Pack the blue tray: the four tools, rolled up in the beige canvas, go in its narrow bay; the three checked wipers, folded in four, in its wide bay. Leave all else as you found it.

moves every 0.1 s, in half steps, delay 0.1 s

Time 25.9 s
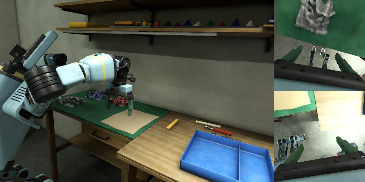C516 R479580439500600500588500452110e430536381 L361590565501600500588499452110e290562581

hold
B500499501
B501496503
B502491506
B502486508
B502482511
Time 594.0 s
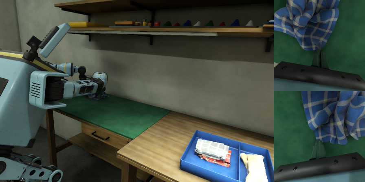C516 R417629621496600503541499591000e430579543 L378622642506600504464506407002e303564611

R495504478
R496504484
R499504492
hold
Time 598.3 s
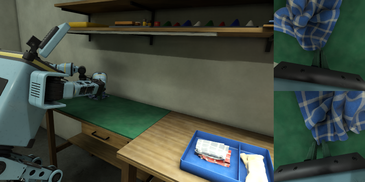C516 R418629621500600504550496586014e430579542 L378622642506600504464506407002e303564611

hold
hold
R504508505500500500496
R505508507500500500493
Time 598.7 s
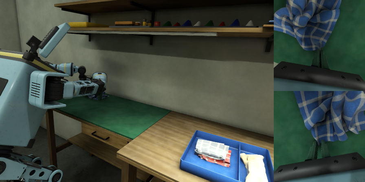C516 R418629621500600504550496586009e430579543 L378622642506600504464506407002e303564611

hold
R502508504
hold
hold
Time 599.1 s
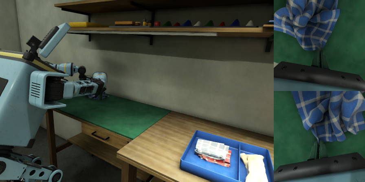C516 R418629622499600504550497586005e429579543 L378622642506600504464506407002e303564611

hold
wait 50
R499492498501500502500 L498490501497504499500
R495474493500500504500 L497478497495506498500
R493448488500498506495 L492466492495510498500
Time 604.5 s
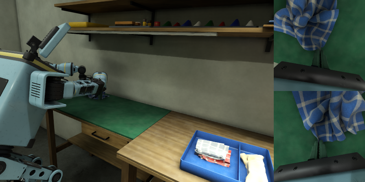C516 R418627621498600504550498586004e430578543 L378619642507600502462505408002e302563612

R490430482501498508500 L489456489492514497500
R486422478502498510500 L484446487490514496500
R481420475503498512500 L479444485489512494500
R476422473503500512500 L470438480490508491500
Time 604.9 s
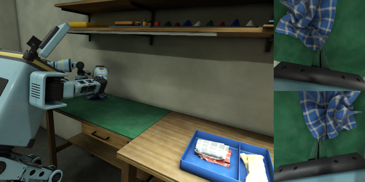C516 R415610617491599506549499587002e436574540 L374608639510599495453500412002e297559612

R470426469505500513500e528480484 L462432477491504489500e440472508
R466430466506500515500e531482480 L459432474493500488500
R468430466506500515500 L458432472493500488500
R468434466505500513500e523478484 L457434470493500488500
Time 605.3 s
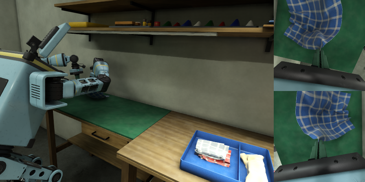C516 R408594609481598511549499587002e442570536 L365593633519598490452500413002e284554613

R466434465505500513500e525470481 L456434469493500488500
R462436462505498513500e524472479 L455436465491500489500
R461438460505498513500e522470480 L452436464492500491500
R462440455505500511500e520472481 L451440462494500492500
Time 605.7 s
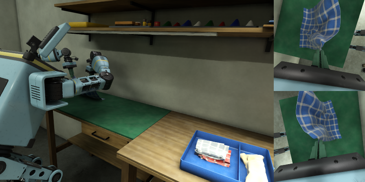C516 R400579601472595516549499587002e448563532 L355578626528595485452500412002e270551612

R461442454504500509500e513480486 L451442460494500492500
R462446455504500509500e508484492 L452446459494500492500
R462450457503500507500e506482493 L455450460495502493500
R466456460503500507500 L459458465496502495500
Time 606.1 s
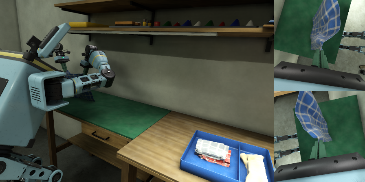C516 R391567591467592519549500587002e450559529 L344566616534592481451500413002e259549609

R470460465503500507500 L463460470496500495500
R474470470500500506500 L469468474496500495500
R479474476500498504500 L475472478496500495500
R486480482502498504500 L480480484497500497500
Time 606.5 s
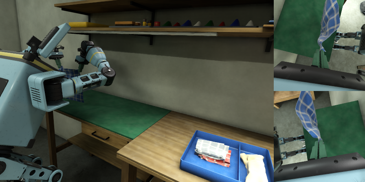C516 R386560584463591521549500587002e450556528 L337559610537590479452500412002e252548606

R489484485 L486486488e483494492
R494492492 L492492492
R497498499
hold
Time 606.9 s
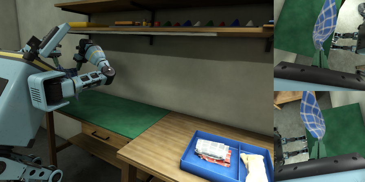C516 R384558582462590521549500587002e450555528 L335557609538590479452500413002e250547605

hold
hold
hold
hold
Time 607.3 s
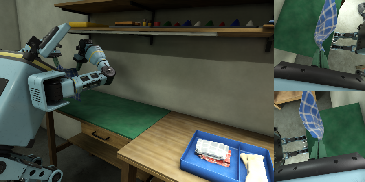C516 R384558582462590521549500587002e450555528 L335557609538590479452499413002e250547605

hold
hold
hold
hold
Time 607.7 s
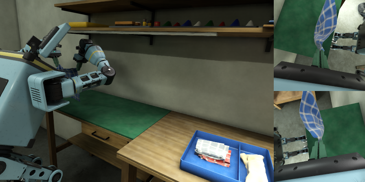C516 R384558582462590521549500587002e450555528 L335557609538590479452499413002e250547605

hold
hold
hold
hold
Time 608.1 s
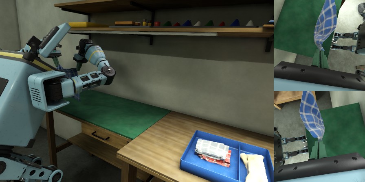C516 R384558582462590521549500587002e450555528 L335557609538590479452499413002e250547605

hold
R502500499 L498500501
R503498497 L497500503
R507498495 L493500505
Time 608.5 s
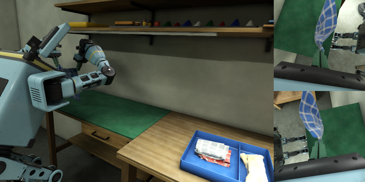C516 R385558581462590521549500587002e451555528 L335557609538590479452499413002e250547605

R507498495 L493500503
R507498495 L493500503
R507498495 L493500503
R507498495 L492500506
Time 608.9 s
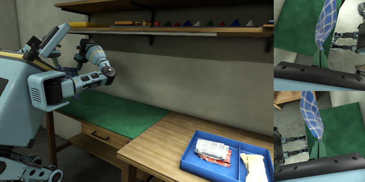C516 R386557580462590521549500587002e452555527 L333557610538590479451500413002e249547605

R507498495 L492500506
R509498496 L493500503
R509500496 L493500503
R507500495 L493500505
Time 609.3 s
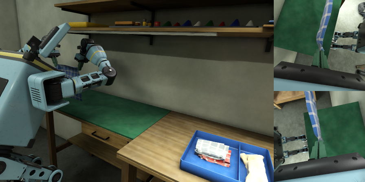C516 R388557579462590521549500587002e453556526 L331557611538590479452499413002e248548604

R507498495e509494490 L493500505
R507498497e510488487 L493500503
R504498498
R500500500 L502500499
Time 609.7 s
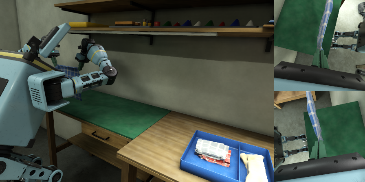C516 R389557579462590521549500587002e454554524 L330557611538590479451500413002e247548604

hold
hold
hold
hold
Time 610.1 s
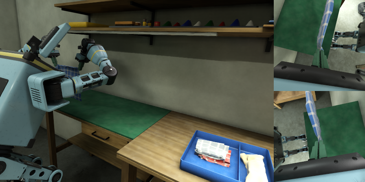C516 R389557579462590521549500587002e454554524 L331557611538590479452499413002e247548604

hold
hold
hold
hold
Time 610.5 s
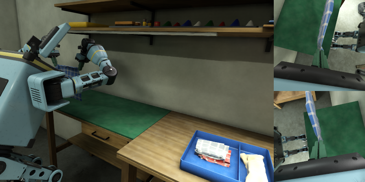C516 R389557579462590521549500587002e454554524 L331557611538590479452499413002e247548604

hold
hold
R500500500
hold
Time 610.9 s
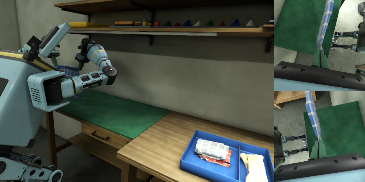C516 R389557579462590521549500587002e454554524 L331557611538590479452499413002e247548604

hold
hold
hold
hold
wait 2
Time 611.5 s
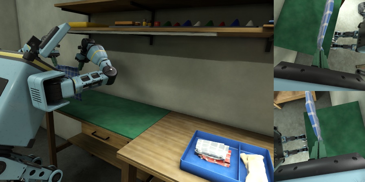C516 R389557579462590521549500587002e454554524 L331557611538590479452499413002e247548604

hold
R500520500499500498500 L500520500503500501500
R500540504497500497500 L501540502503500503500
R507552517495500493500 L506552515502500506500
R516554528497500493500 L514556529503500507500
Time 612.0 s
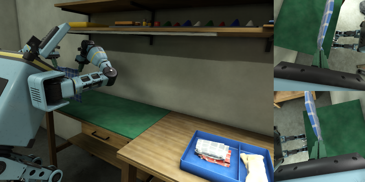C516 R389563580464591520549500587002e454558525 L331563612536591480452500413002e247551604

R523556538498500494500 L521554539505500507500
R525550544498500494500 L525550544504500505500
R526548546 L527548547
R527546547498500496500 L525548548501500502500e527512512
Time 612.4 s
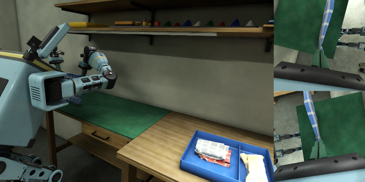C516 R394574589468593518548500587002e453563527 L336574621532593482452500413002e252554608

R527548547 L527546547502500504500e529508512
R527546547498500496500 L527544547503500503500e531512513
R528546547 L527546547503500503500e531514513
R526546546499502498500 L527548547e533514510
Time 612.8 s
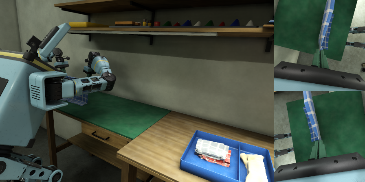C516 R400585599470594516548501588002e450567530 L342585631530594483451500413002e260557610

R526544546498502496500 L526544546503500501500e538512512
R527542543e489506509 L523542545503500503500e536512509
R523538538501500497500e484506513 L521538539e533510510
R518528533501500497500 L518530532
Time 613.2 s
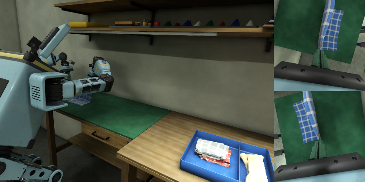C516 R405595609471595515549501587002e447569533 L347595642528595484451500413002e268560613

R513526525 L513524525501500502500
R511520517499500498500 L510520518501500502500
R506508508 L506510508
hold
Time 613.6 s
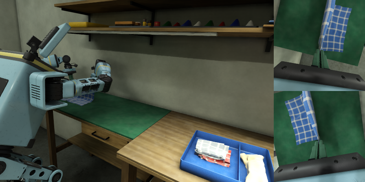C516 R408600614472595515549500587002e444570535 L350600646527595484451500413002e272561613

R500498500
hold
hold
hold
hold
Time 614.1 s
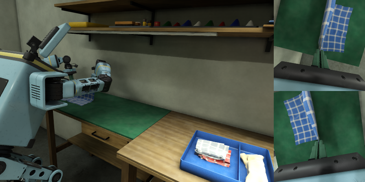C516 R408599614472595515549500587002e444570535 L350600646527595485451500413002e272561613

hold
R491508484501500497500 L492506486503500501500
R483514470501500493500 L483514470507500501500
R478518459501500491500 L478518459510500502500
R477522455501500491500 L477520455508500503500
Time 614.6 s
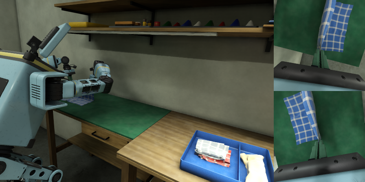C516 R405602609477596516549497587002e447572532 L347602641526596490452504413002e265562612

R477528455501500491500 L477524455508500503500
R479530457501500491500 L478528457508500503500
R478532457500500494500 L478532457504500505500e470504491
R478534459498500494500 L478534457502500506500e475502491
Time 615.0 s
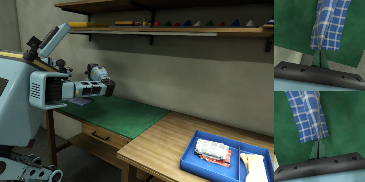C516 R400608599483597517549493587002e451577528 L342608631524597495452507413002e256564610

R479538461496500495500 L478536459502500506500
R480538463496500495500 L479540461502500506500
R480540463496500495500 L481542465502500506500
R483542464494500496500e504514494 L480542467500500506500
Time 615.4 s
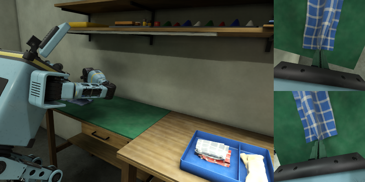C516 R396617590487598515549493587002e452581525 L337617623519598497452507413002e251566608

R486542471490500498500 L484540472498500510500
R488540477488500498500 L488540477496500510500
R491534484490500498500 L491534484496500510500
R495524489493500499500 L493524490497500508500
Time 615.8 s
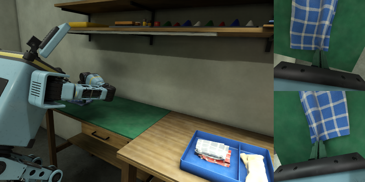C516 R393626585489599508549498587002e452584525 L334626618512599495451502413002e252569608

R498512494496500500500 L497512493
hold
hold
hold
R498500494500500500515 L497500497500500500515
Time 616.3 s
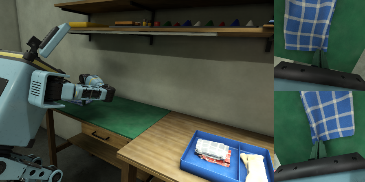C516 R393627584489599506549500587002e451585526 L334627617511599494452500412002e252570608

R494500492500500500520 L495500493500500500520
R494500492 L496500491e497492499
R496500491500500500512 L496500491500500500509
R496500491 L494500492
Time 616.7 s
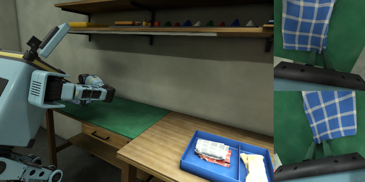C516 R392627583490599506549500587029e452585525 L333627615511599494452500412029e251569608

R494500492 L494500492
hold
hold
hold
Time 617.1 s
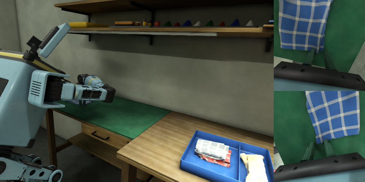C516 R391627581490599506549500587032e452585525 L332627614511599494452500412031e250569607

R507498510 L507498510
R513498521 L513498521
R515498526 L515498526
R514496527 L514498527
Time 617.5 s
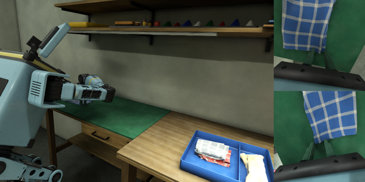C516 R393627584489599506549500587032e451585526 L334627617511599494452500412031e253569609

R508488518 L510488518
R504478509 L506478508
R502472504 L502472504
R500470500 L500470500
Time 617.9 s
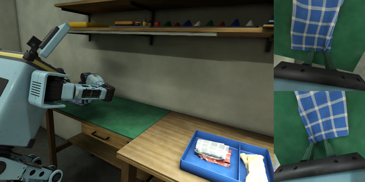C516 R394624588489599506549500587032e450582527 L336624620511599494452500412031e254568609

R498470496501500502500 L498470496
R496470495 L499470492499500498500
R496474495501500502500 L499474492
R493478494501500502500 L498480494497500499500
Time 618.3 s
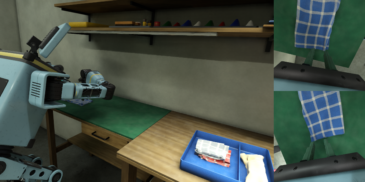C516 R394617587488599507549500587032e451580527 L336617619512599494452500412031e254566609

R497488497 L498488496
hold
hold
L501500502
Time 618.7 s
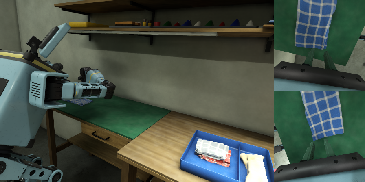C516 R393615586488599507549500587032e451579527 L335615618512599493452500412031e253565609

L503500501500502500500
R499500498500506500500 L511500500500508500500
R498500496500514500500e504494498 L523500497500514500500e522492506
R498502496500522500500 L535498496500522500500
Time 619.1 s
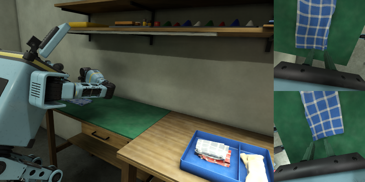C516 R393615586488599507553500585032e451579527 L338615618511599492447500415031e256565610

R496502495499528498500 L544496497500530500500
R495502493499532498500 L549498497500532500500
R495502493498534501500 L550500496499532498500
R497502493498532501500 L550498496499534498500
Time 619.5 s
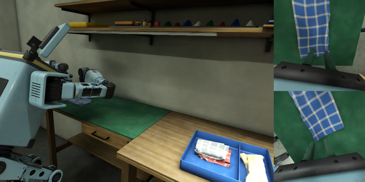C516 R392615585491599509572501570032e451579527 L348614617510599489428500431031e267565613

R495502493499532498500 L550498496502534499500
R495502493499534498500 L552498495502534499500
R495502493499532498500 L552500495500534500500
R496502495499532498500 L550500496500534500500e557496502
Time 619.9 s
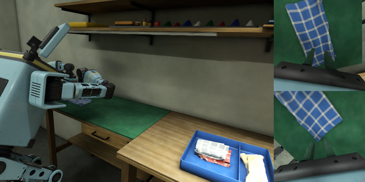C516 R391616583494599510587500550032e450580528 L360614616507599487412500452031e280565614

R497504497498534501500e497498503 L550502494502534499500e556494500
R497504497498532501500 L550502494502532499500e558496497
R497504497498532501500 L552504493502532499500
R497506497498534501500 L549508492503534501500
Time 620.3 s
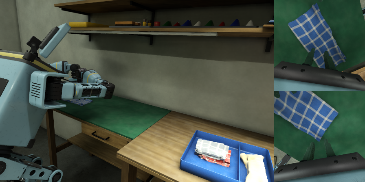C516 R390617583497599510597501526032e450580528 L371615615503599487403500476031e293564613

R497506499499534503500 L549510492505534502500
R497508499497532503500 L549510492504532500500
R497508499496532502500 L551510492504534500500
R498508501496534502500 L551512492507534501500
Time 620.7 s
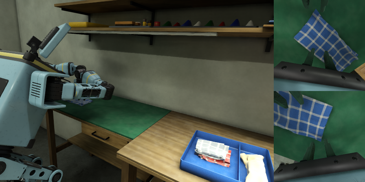C516 R390618582498600508600502500032e449582529 L382617613499599490400499503031e306565611

R498508501497534503503 L548512491507532501500
R496508502499532503500 L548512491504532500500e554496479
R496508502499530503500 L546512491504532500500
R498508501497528503500e498500501 L543510493504528500500
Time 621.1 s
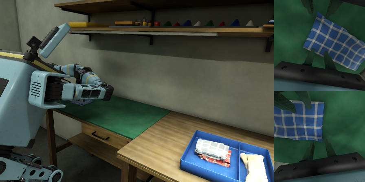C516 R389620583497600507597504475035e447584529 L393619611496600494404498528031e319565606

R498506501496524502500e501488502 L538510493504524500500
R498504501498520501500e503484501 L532508493504522500500
R498504501500518500500 L526506495503518501500
R500504500498514501500e504494498 L520504496503514501500
